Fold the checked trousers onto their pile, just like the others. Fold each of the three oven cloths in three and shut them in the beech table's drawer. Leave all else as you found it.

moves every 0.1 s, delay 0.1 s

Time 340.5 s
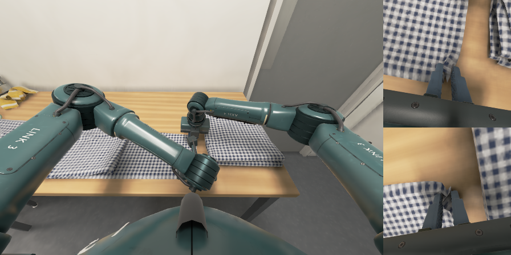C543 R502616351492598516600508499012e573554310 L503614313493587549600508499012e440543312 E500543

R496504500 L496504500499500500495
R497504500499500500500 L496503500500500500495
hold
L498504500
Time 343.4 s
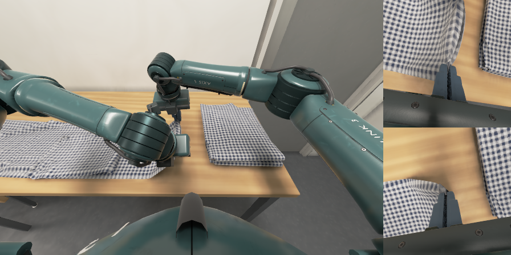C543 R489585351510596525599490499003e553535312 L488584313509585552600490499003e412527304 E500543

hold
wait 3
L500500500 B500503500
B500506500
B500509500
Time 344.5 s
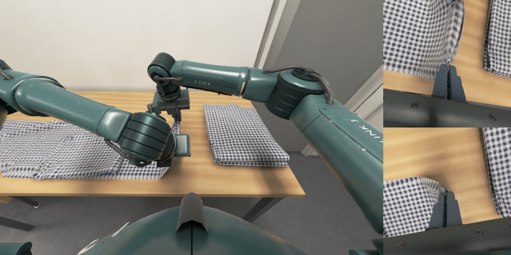C543 R489585351510596524599490500003e553535312 L488584313508585552600491499003e412527304 E500543

B500523500
B500526499
B500528499
B500530499
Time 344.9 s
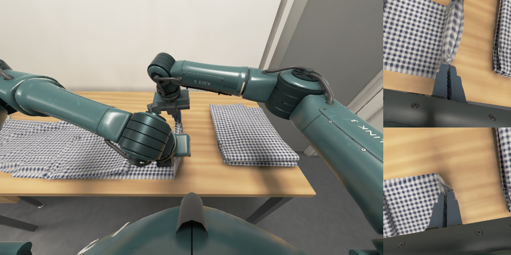C543 R489585351510596524599490500003e553535312 L488584313508585552600491499003e412527304 E500543

B500532500
B500534500
B501536499
B501537499
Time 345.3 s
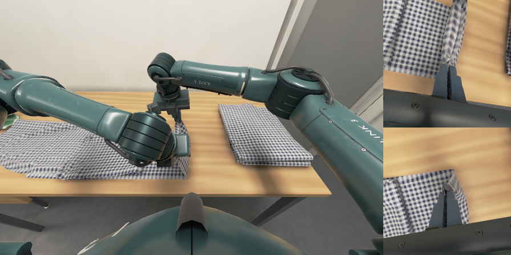C543 R488585351510596524599490500003e553535312 L488584313508585552600491499003e412527304 E500543

R500500500 B500537499
B500539499
B500540499
B500540499
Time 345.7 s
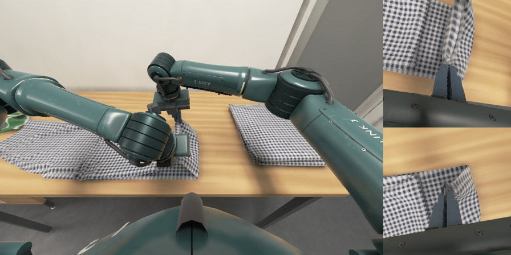C543 R488585351510596524599490499003e553535312 L488584313508585552600491499003e412527304 E500543

B500540499
B500540499
B500540499
B500539499
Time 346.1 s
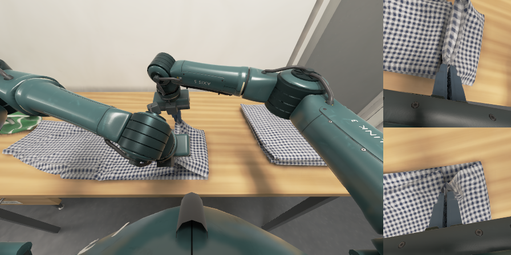C543 R489585351510596524599490500003e553535312 L488584313508585552600491499003e412527304 E500543

B500539499
B500537500
B500536500
B501534499
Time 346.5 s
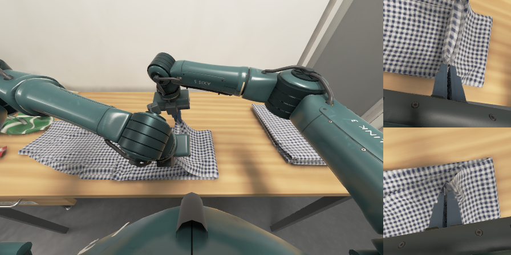C543 R489585351510596524599490500003e553535312 L488584313508585552600491499003e412527304 E500543

B501533499
B500531499
B500529499
B500527499
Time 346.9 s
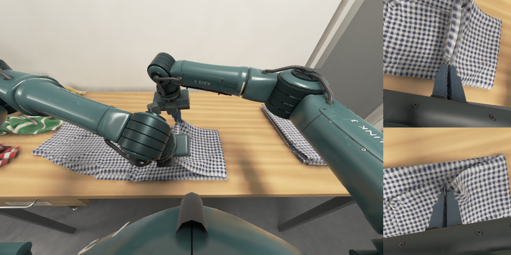C543 R489585351510596524599490500003e553535312 L488584313508585552600491499003e412527304 E500543

B500524500
B500522500
B500519500
B500517499
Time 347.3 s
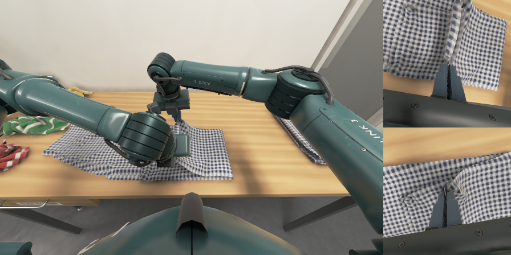C543 R489585351510596524599490500003e553535312 L488584313508585552600491499003e412527304 E500543

B500514499
B500511500
B500507500
B500504500
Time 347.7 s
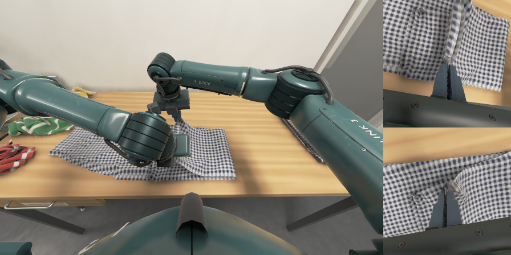C543 R489585351510596524599490500003e553535312 L488584313508585552600490499003e412527304 E500543

hold
hold
R497503500 L497503500
R493507499500500499500 L493507499499500499500
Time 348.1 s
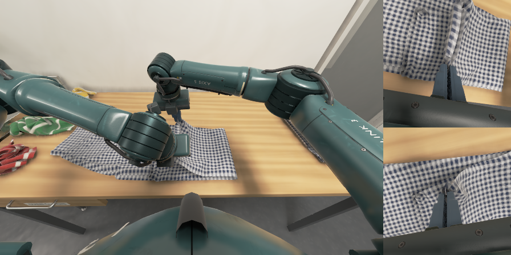C543 R489585351510596524599490500003e553535312 L488584313508585552600491499003e412527304 E500543

R488511499500499498500 L489511499498500498500
R486513499500499498500 L487513499497499497500
R485514499500499498500 L487515498497499497500
R486515499500499498500 L488515498498500498500
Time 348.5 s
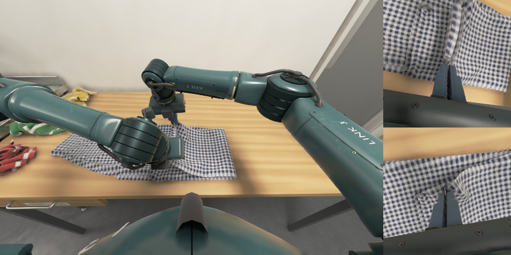C543 R484589351512596524599488500003e548537311 L484588313510586549599488500003e406531302 E500543

R487515499500499498500 L488516498498500498500
R488515500500500498500 L488516499497499497500
R488516500500500496500 L488516499498500496500
R488517499500500495500 L489516499498500495500
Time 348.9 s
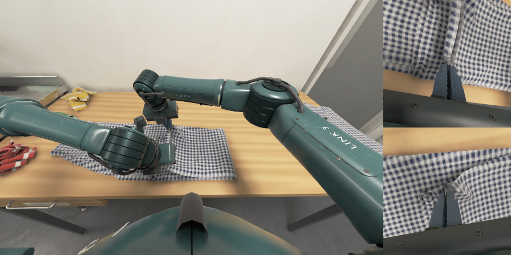C543 R479596350515596524599485501003e540540310 L479595312513588546599485501003e399536298 E500543

R489517498500500495500 L490516499498500495500
R491516499500500496500 L491516500499500495500
R493513500500500497500 L493513500499500496500e485505487
R495509500500500497500 L494509499499501497500
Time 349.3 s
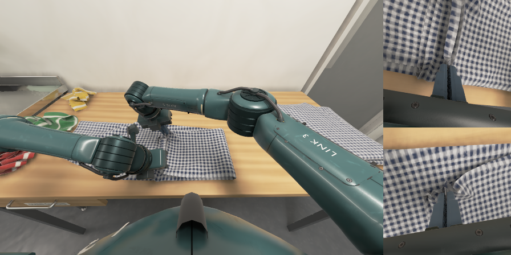C543 R474603350521595524597478501003e531543307 L475602312519587545597478502003e390542291 E500543

R497504499 L497504500
hold
R500500500
hold
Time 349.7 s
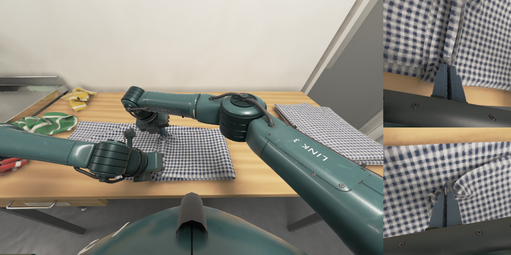C543 R473606350524594524597475501003e527545305 L473604312522587544597475501003e387542288 E500543

R499500500500500500533 L500500500500499500533
R497500500 L498500500
R495500500 L495500500500500500500
R494500500 L493500500
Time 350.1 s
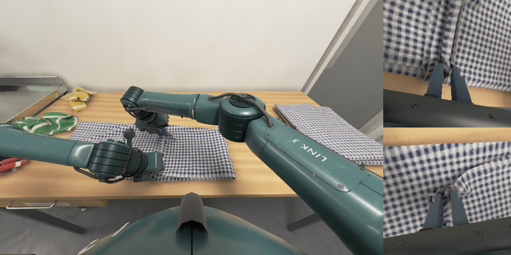C543 R472606350524594524597475501019e526545305 L472604312522587544597475502019e387542288 E500543

R494500499 L494500500
R493500499e494509495 L494500500
R495501500e493514496 L494500500
Re498512497
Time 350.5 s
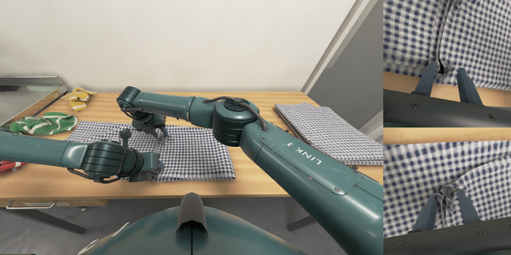C543 R469605350524594524597475501036e523546304 L470604312522587544597475501036e385542285 E500543

hold
hold
hold
hold
R499488501499500501509 L500490500499500501520
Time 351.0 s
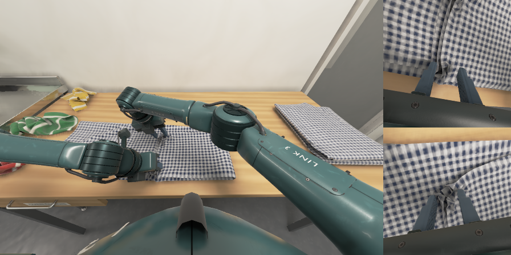C543 R469606350524594524597475501036e523549303 L469605312522587544597475501036e384542284 E500543

R500476502499500503500 L501479501499501503500
R503468503499500504500 L503472502498501505500
R507468505500500506500 L507471504498500506500e515478515
R515471507502500507500 L514473506500500507500e525475523
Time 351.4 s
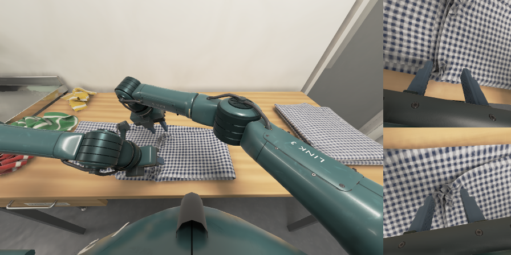C543 R469597351520595523598479502045e525545305 L470597312519589542598479501054e385538286 E500543

R525476509503500507500 L522477508501500507500
R536480512503500507500 L532481511501500507500
R543485514503500507500 L538485512501500507500
R540491512503500506500 L535491510501500506500
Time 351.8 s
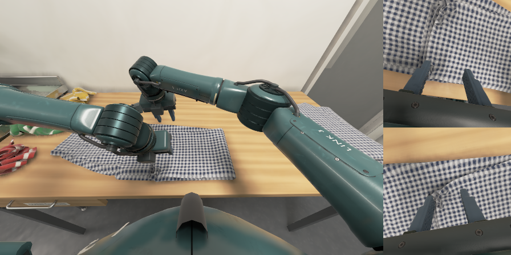C543 R479586354510596527599489501045e542542310 L479587316510590542599489501056e399528297 E500543

R530497508502500504500 L527496508501500504500
R515499504 L514499504
R505500502
hold
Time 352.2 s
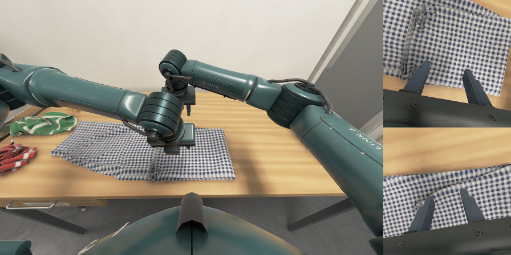C543 R492584358504595530600496501045e557542312 L490584319504590543600495501056e415525305 E500543

hold
hold
B500501500
B501504500
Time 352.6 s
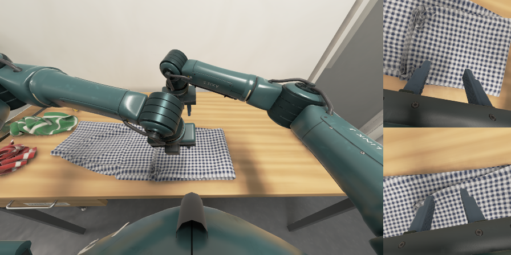C543 R492584358504595529600495501045e558542312 L490584319504590543600495501056e415525305 E500543

B501507500
B501509500
B501512500
B502515500
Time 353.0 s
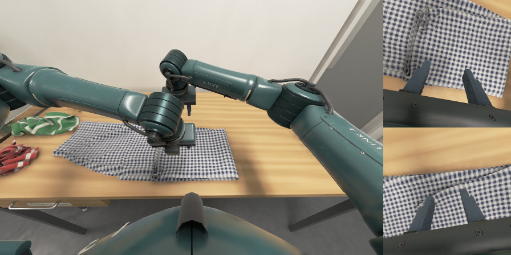C543 R492584358504595530600495501045e558542312 L490584319504590543600495501056e415525305 E500543

B503517500
B503519500
B503521500
B503524500
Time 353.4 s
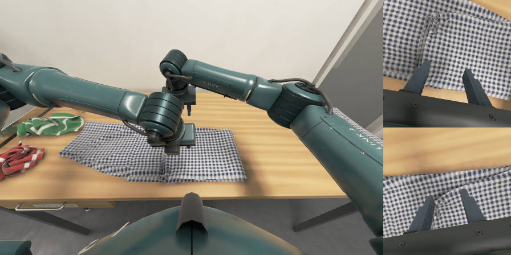C543 R492584358504595529600495501045e558542312 L490584319504590543600495501056e415525305 E500543

B503526500
B504528500
B504530500
B505532500
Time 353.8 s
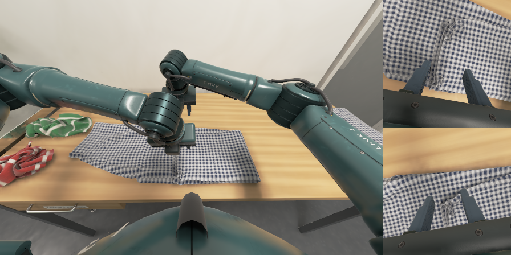C543 R492584358504595530600495501045e559542312 L490584319504590543600495501056e416525305 E500543

B505534500
B505534500
B505535501
B505537501
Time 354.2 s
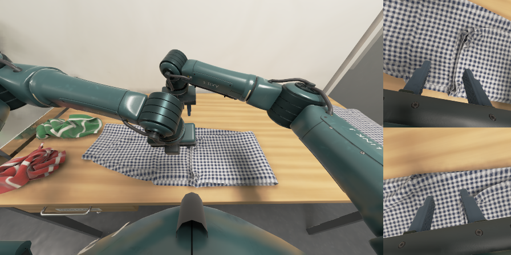C543 R492584358504595529600495501045e559542312 L490584319504590543600495501056e416525305 E500543

B505539500
B505539500
B505540500
B506541500
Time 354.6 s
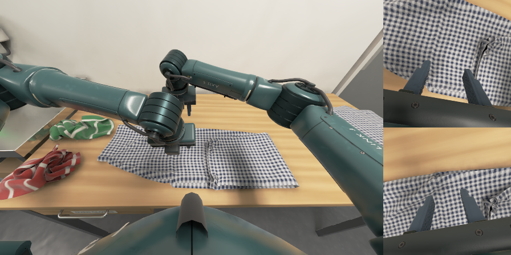C543 R492584358504595530600495501045e560542312 L490584319504590543600495501056e417525305 E500543

B506541500
B506540500
B506541500
B505541500
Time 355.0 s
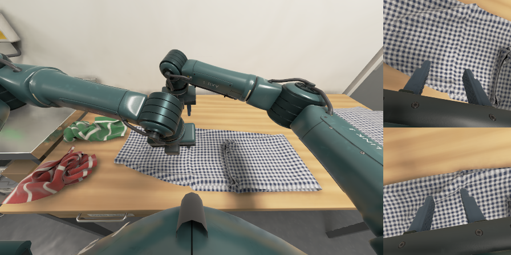C543 R492584358504595530600495501045e560542312 L490584319504590543600495501056e417525305 E500543

B505540500
B505539500
B506538500
B506538500
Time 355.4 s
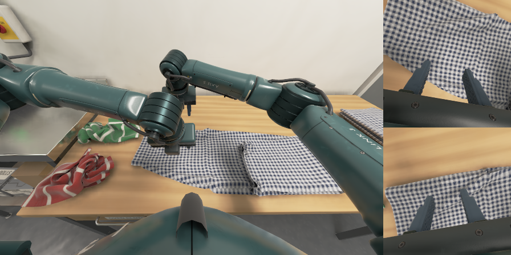C543 R492584358504595530600495501045e560542312 L490584319504590543600495501056e417525305 E500543

B505537500
B504535500
B504534501
B505532501
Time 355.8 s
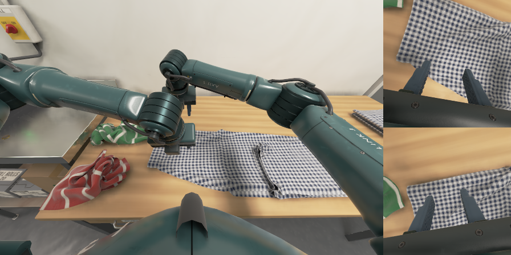C543 R492584358504595530600495501045e559542312 L490584319504590543600495501056e416525305 E500543

B505530500
B504528500
B503526500
B503525500
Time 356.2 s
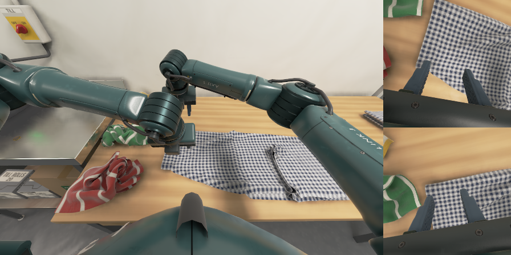C543 R492584358504595529600495501045e559542312 L490584319504590543600495501056e416525305 E500543

B503523500
B503520500
B503517500
B502514500
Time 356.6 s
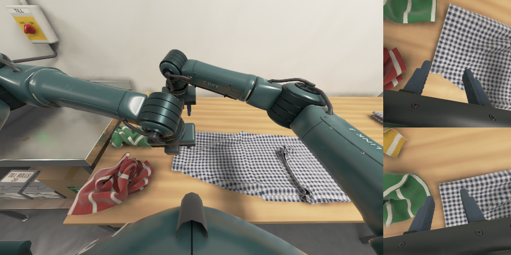C543 R492584358505595529600495501045e559542312 L490584319504590543600495501056e416525305 E500543

B502512500
B501510500
B501508500
B501505500
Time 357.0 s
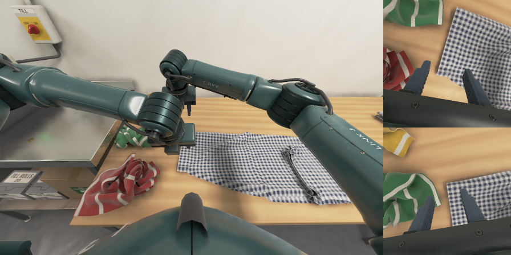C543 R492584358504595529600495501045e558542312 L490584319504590543600495501056e415525305 E500543

hold
hold
hold
hold
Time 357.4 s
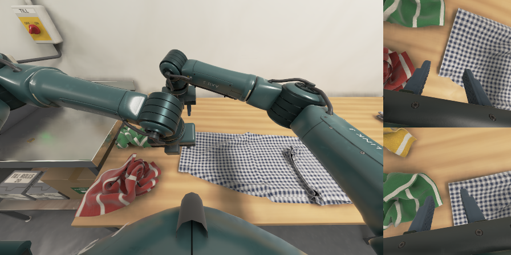C543 R492584358504595529600495501045e557542312 L490584319504590543600495501056e414525305 E500543

hold
R501505500 L502504501500500500509
R503510499 L505509501
R505516499499500500500 L507515501501500500500
R505520500 L509519502
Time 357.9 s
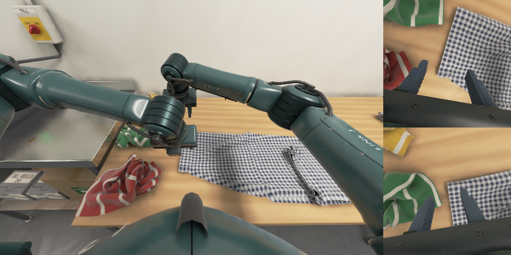C543 R493587358504595529600495501045e558543312 L492587319504590544600495501065e416526306 E500543

R505522500499500499500 L509520502501500500500
R505522500499500499500 L508520502502500500500
R504522500 L506520502
R504522500499500500500 L506520501501500500500
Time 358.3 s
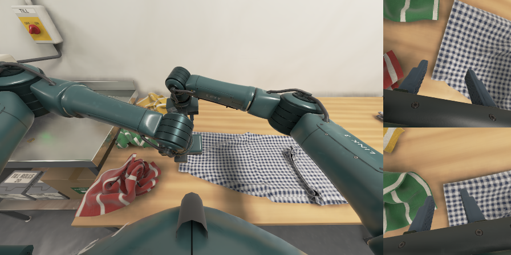C543 R495596358505596528600494501045e560548312 L495595320504589546600495501065e420531308 E500543

R503522500 L506520501501499500500
R503522500499500499500 L505520500501500500500
R503522500498500499500 L504520500501500500500e509510502
R502521500 L504520500501500500500e508510503
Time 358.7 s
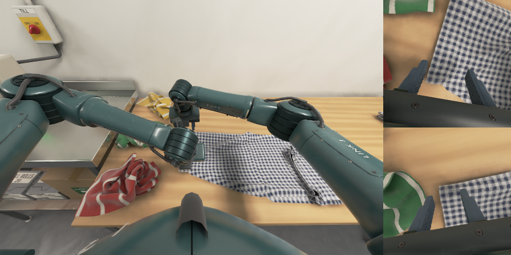C543 R497606358506596526600493501045e561552311 L497604321504588547600495501065e424537310 E500543

R501516500 L504515501e506508502
R500511500500500500500 L502510500501500499500
R500507499 L500507499
R500501500
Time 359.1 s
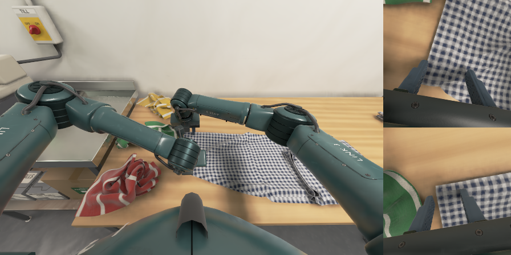C543 R497612358506597525600493501045e560556311 L499610321504588548600495501065e427541310 E500543

hold
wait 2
R500502500 L500501500
R500503500 L500503500
R500504500 L500504500
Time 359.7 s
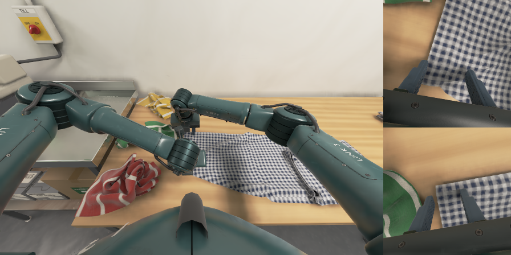C543 R497613358506597525600493501045e560556311 L499611321504588548600495501065e427541310 E500543

R500504500 L501504500
R500504500 L501504500
R500504500 L500504500
R500504500 L499504500
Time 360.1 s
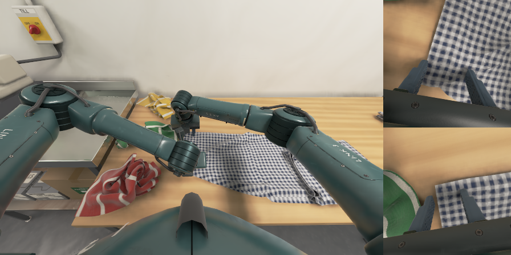C543 R497614358506597525600493501045e560557310 L499612321504588548600495501065e427542310 E500543

R500504500 L499504500
R500504500 L500505500
R500500500 L500500500
hold
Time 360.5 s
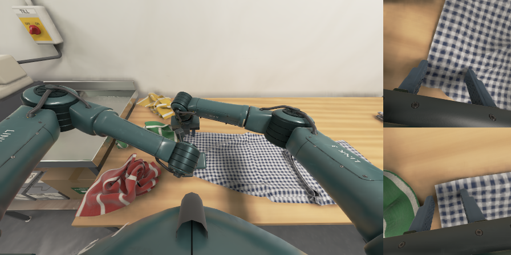C543 R497615358506597525600493501045e560557311 L499613321504587549600495501065e427543311 E500543

hold
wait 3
L500501500
R500502500 L500502500
R500504500 L500503500
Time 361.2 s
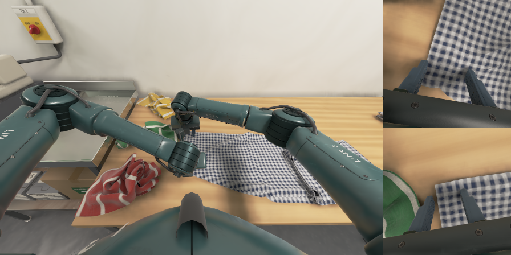C543 R497615358506597525600493501045e560557310 L499613321504588548600495501065e427543310 E500543

L500504500
R500504499
L500504500
R500505500
L500505500
R501505499499500500496 L500505500499500500492
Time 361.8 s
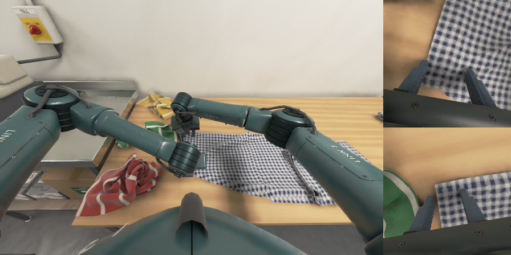C543 R497615358506596526600493501045e560558311 L499613321504587549600495501065e427543311 E500543

R502505500 L502504500
R502505500499500501496 L504504500499500499490
R503504500 L505504501
R502505500500500501495 L505504501500500499492
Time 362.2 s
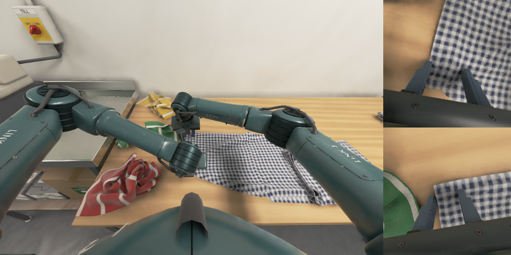C543 R498615358507597525600492502038e561557311 L499613321503587548600496501052e428543311 E500543

R503505500 L506504500
R502505500499500500495 L506504500499500499492
R503505500499501500500 L505504500
R503505500499501501495 L505504500499500499493
